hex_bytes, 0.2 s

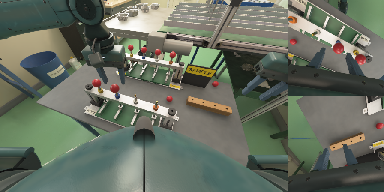R 371 245 205, 0 100 0, -88 0 48, 40. L -113 247 273, 1 100 1, -100 1 8, 58. Base. Head 0 52. Camera 477, 0 78 62, 100 0 0

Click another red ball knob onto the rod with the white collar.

800800800800800800A3675E63B80B800800800792800800800800800
